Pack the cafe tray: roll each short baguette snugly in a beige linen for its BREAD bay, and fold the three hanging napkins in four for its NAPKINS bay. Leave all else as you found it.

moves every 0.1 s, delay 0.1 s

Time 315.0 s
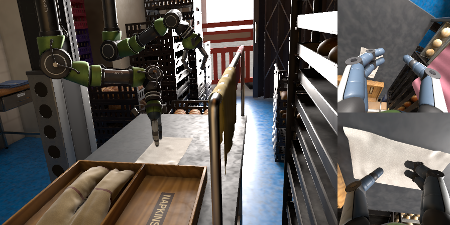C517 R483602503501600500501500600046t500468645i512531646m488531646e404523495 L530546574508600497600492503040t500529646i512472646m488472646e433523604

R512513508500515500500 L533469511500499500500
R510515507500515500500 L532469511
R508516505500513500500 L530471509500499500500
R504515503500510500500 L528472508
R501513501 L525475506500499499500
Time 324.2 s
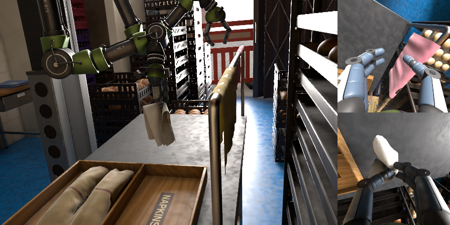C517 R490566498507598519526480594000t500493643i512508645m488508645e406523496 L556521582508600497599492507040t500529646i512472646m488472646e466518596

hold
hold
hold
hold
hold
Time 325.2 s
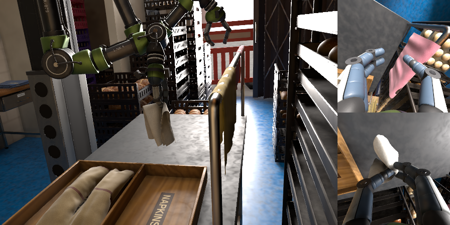C517 R490566498507598519526480594000t500493643i512508645m488508645e406523496 L556521582508600497599492507040t500529646i512472646m488472646e466518596

hold
hold
hold
R499499497
R500498493
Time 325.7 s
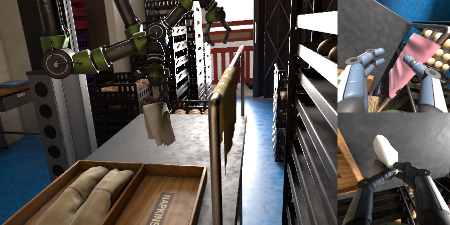C517 R490566498507598519526480594000t500493643i512508645m488508645e406523496 L556521582508600497599492507040t500529646i512472646m488472646e466518596

R501496488500499500500
R503495483499499500500
R504493477
R504492472498500500500
R504492466498499500500
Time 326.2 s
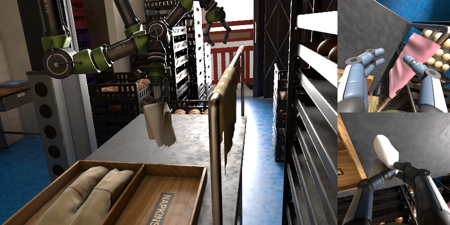C517 R491565492506598519526480595000t500493643i512508645m488508645e407523496 L556521582508600497599492507040t500529646i512472646m488472646e466518596

R504492462498499501500
R502493459498499501500
R501494457497500501500
R499496456496500501500
R498497455496500501500
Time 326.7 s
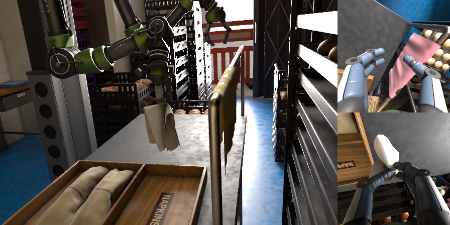C517 R493562475505599516525483595000t500493643i512508645m488508645e411523496 L556521582508600497599492507040t500529646i512472646m488472646e466518596

R497497455496500501500
R496497455495500501500
R495497455495500501500
R494498455495500501500
R494498455495500501500
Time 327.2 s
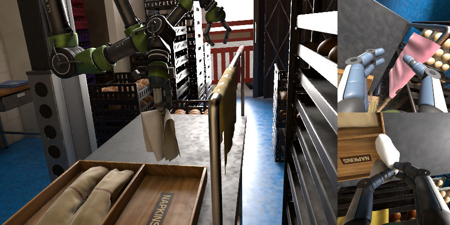C517 R492561455503599511525489596000t500493643i512508645m488508645e414523494 L556521582508600497599492507040t500529646i512472646m488472646e466518596

R493498455495500501500
R492498455496500501500
R491498456496500501500
R491498456496500501500
R490499456495500501500
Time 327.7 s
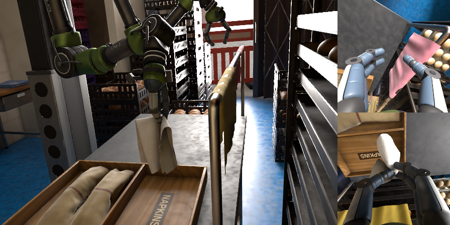C517 R490560436502600505525494597000t500493643i512508645m488508645e418522490 L556521582508600497599492507040t500529646i512472646m488472646e466518596

R489500454496500501500
R488500453496500501500
R488501453496500501500
R488501453496500501500
R487502453496500501500
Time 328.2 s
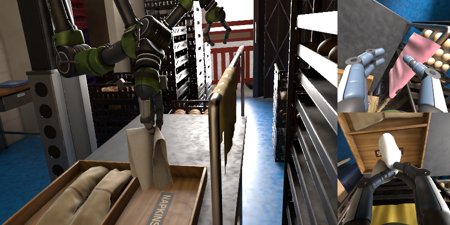C517 R486561415500600500525500597000t500493643i512508645m488508645e422521485 L556521582508600497599492507040t500529646i512472646m488472646e466518596

R487502454496500501500
R487503457496500501500
R489504461496500501500
R490505468496500501500
R491506473495500501500
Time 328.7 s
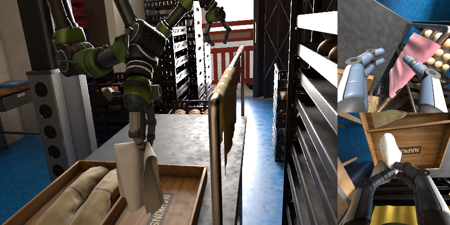C517 R482562398499600496525504597000t500493643i512508645m488508645e426519478 L556521581508600497599492507040t500529646i512472646m488472646e466519596

R492511480495500501500
R494515484495500501500
R495518489495500501500
R496518491496500501500
R497515494496500501500
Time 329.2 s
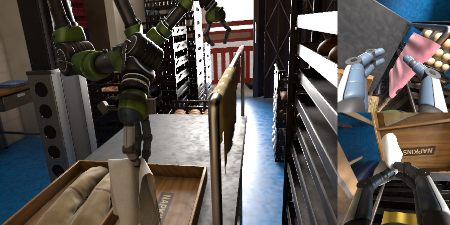C517 R479568388497599489525511596000t500493643i512508645m488508645e427518475 L556521581508600497599492507040t500529646i512472646m488472646e466519596

R498511496
hold
R499502500
hold
hold
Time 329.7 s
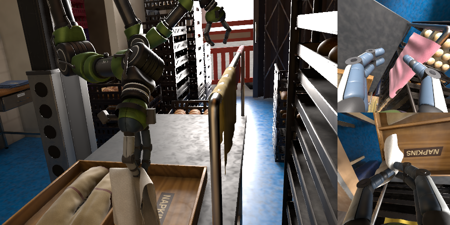C517 R479572386496599486525514596000t500493643i512508645m488508645e427518475 L556521581508600497599492507040t500529646i512472646m488472646e466519596

hold
hold
hold
hold
R499498501
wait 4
R499499501
R499500501
R499502502499500500500
R499504504
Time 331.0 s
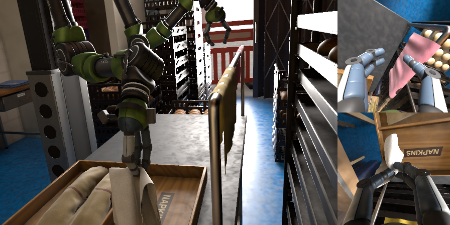C517 R479572386496599486525514596000t500493643i512508645m488508645e426518475 L556521581508600497599492507040t500529646i512472646m488472646e466519596

R500508507497500500500
R501512509496500501500
R502516512495500502500
R503518514495500502500
R503519515495500501500
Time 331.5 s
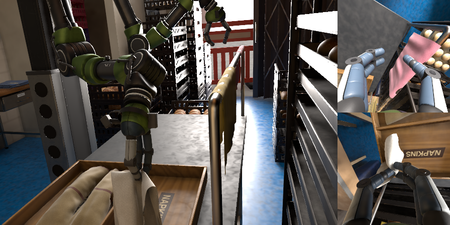C517 R479576389495598482525518595000t500493643i512508645m488508645e425519477 L556521581508600497599492507040t500529646i512472646m488472646e466519596

R504519516495500501500
R504519517495500501500
R504518518495500502500
R504517518495500502500
R505517519495500502500
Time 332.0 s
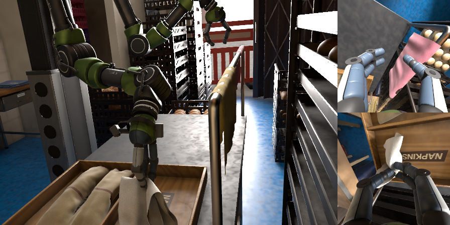C517 R480584394493597476524525594000t500493643i512508645m488508645e424520481 L556521581508600497599492507040t500529646i512472646m488472646e466518596

R505517519495500501500
R505517519495500501500
R504516519495500501500
R505515520495500501500
R504514520496500501500
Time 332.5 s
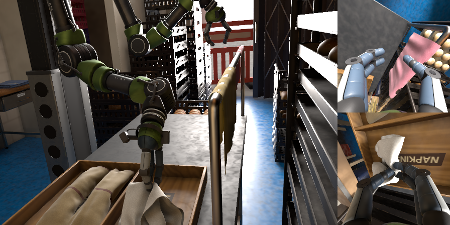C517 R483592403491594468524533591000t500493643i512508645m488508645e424521484 L556521581508600497599492507040t500529646i512472646m488472646e466518596

R505513519496500501500
R504512517496500501500
R504510515497500501500
R503507511498500501500
R502505508
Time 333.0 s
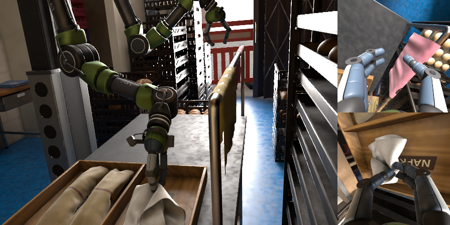C517 R485598410489592462523539589000t500493643i512508645m488508645e425521486 L556521582508600497599492507040t500529646i512472646m488472646e466518596

R500502505499500500500
hold
hold
hold
R500501502500499501500
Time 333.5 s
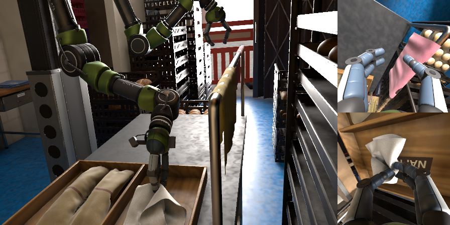C517 R485599412489591461523541588000t500493643i512508645m488508645e425521487 L556521582508600497599492507040t500529646i512472646m488472646e466518596

R501503504500497501500
R502505508499495503500
R503507511499493503500
R504508514499492504500
R504509514500491504500
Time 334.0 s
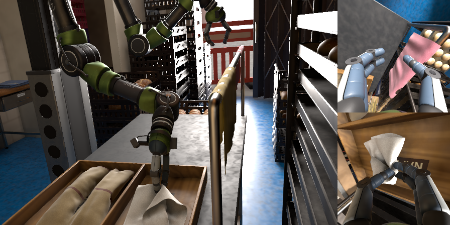C517 R486601415488591460518542589000t500493643i512508645m488508645e425521487 L556521581508600497599492507040t500529646i512472646m488472646e466518596

R503509515500491504500
R503508514500491504500
R503507514500491504500
R503507514501491504500
R503507514501491504500
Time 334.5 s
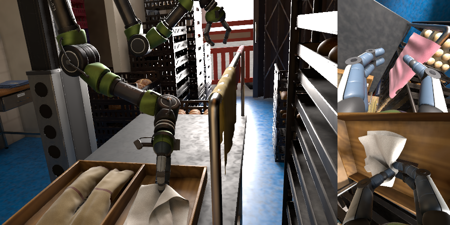C517 R488605421488590458502543590000t500493643i512508645m488508645e425521489 L556521582508600497599492507040t500529646i512472646m488472646e466518596

R503506514502491504500
R503505512501492504500
R503504511501492504500
R503503509501494503500t500507497
R501502506501495502500
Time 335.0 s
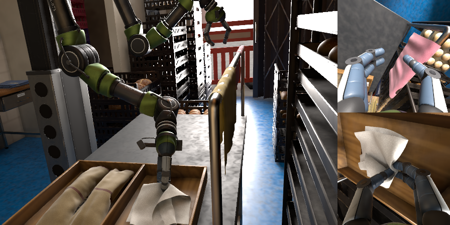C517 R490608426488590457488541590000t500493643i512508645m488508645e424521490 L556521582508600497599492507040t500529646i512472646m488472646e466518596

R500501503
hold
hold
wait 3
R500499503502502498500t500506498i500496498m500496498
R500500504504504496500t500498500i500503500m500502499
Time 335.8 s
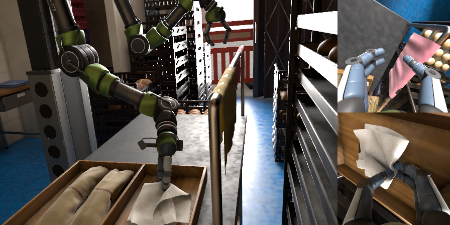C517 R490608427488590458484540590000t500493643i512508645m488508645e423521491 L556521582508600497599492507040t500529646i512472646m488472646e466518596

R500500505505506495500t500489502i500510501m500510501
R500500504506507495500t500486503i500512502m500512502
R500499504506507496500
R501498503506507496500
R501498502506507496500t500498500m500502500
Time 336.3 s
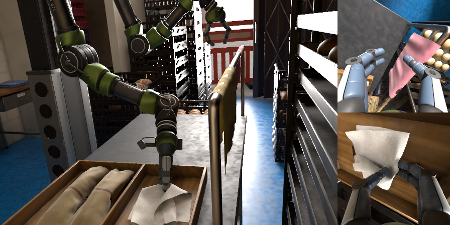C517 R490609429490594466495534594022t500480646i512519646m488519647e423521491 L556521582508600497599492507040t500529646i512472646m488472646e466518596

R501498501506507496500
R501498500506506496500
R501497500506506496500
hold
hold
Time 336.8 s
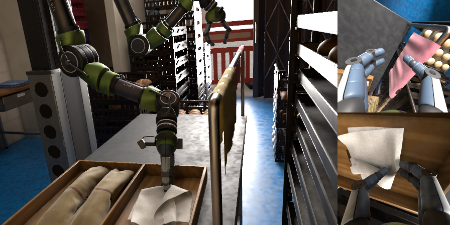C517 R491608430493597475506525597024t500479645i512520647m488520647e423521490 L556521582508600497599492507040t500529646i512472646m488472646e466518596

hold
hold
R499497500501499499500t500492500i500508500m500509500
R498494500502498499500t500483500i500517500m500517500
R497488500504496499500t500478500i500522500m500522500
R496484500505495500500t500484500
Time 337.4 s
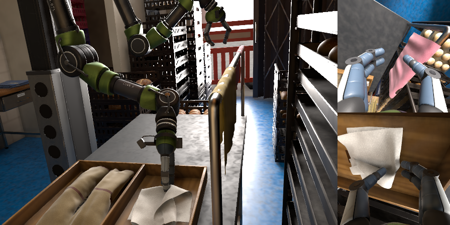C517 R491607430494597477506523597038t500472646i512527647m488527647e423521490 L556521582508600497599492507040t500529646i512472646m488472646e466518596

R496483500506493500500
R497484499506492500500
R497486496506490499500
R497488493506490499500
R496489488506489499500
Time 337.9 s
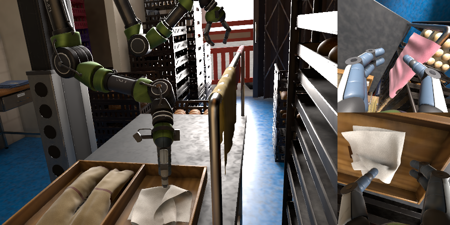C517 R490601430496599485496515599070t500456646i512543647m488543647e417522491 L556521582508600497599492507040t500529646i512472646m488472646e466518596

R495490485505490499500
R494492482505489499500
R494494481505489499500
R494496480505489499500
R494498480504489499500
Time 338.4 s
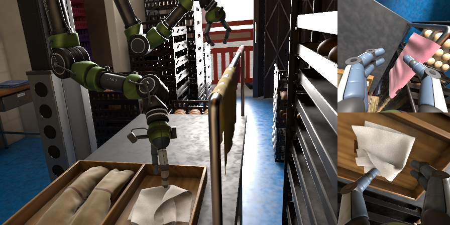C517 R489597423499600493480507598070t500456646i512543647m488543647e416522491 L556521582508600497599492507040t500529646i512472646m488472646e466518596

R494500479503489499500
R494502479503489500500
R494503481502490500500
R495504484502492500500
R496504488501494499500
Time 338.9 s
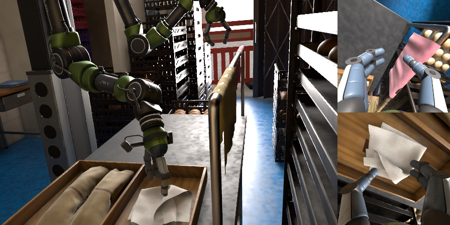C517 R487598415500600499465501594070t500456646i512543647m488543647e417522487 L556521582508600497599492507040t500529646i512472646m488472646e466518596

R497502491501495499500
R498501495
hold
hold
hold
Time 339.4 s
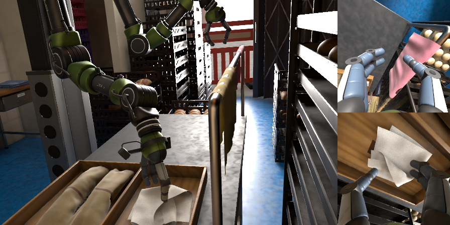C517 R486599411501600500458500591070t500456646i512543647m488543647e418522485 L556521581508600497599492507040t500529646i512472646m488472646e466518596

R499499500500502500500t500496500i500504500m500504500
R499498500500503500500t500495500i500505500m500505500
R500498500501506500500
R500497500502508500500
R500496499503511500500
R501495499504513500500
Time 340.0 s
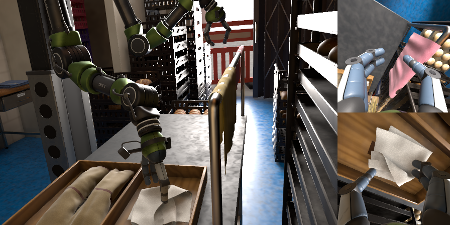C517 R486599411501600501464499593079t500452646i512547647m488547647e419521485 L556521581508600497599492507040t500529646i512472646m488472646e466518596

R501495498504515499500
R502495498505517499500
R501495498505519499500
R502495498506521500500
R501495498506522500500
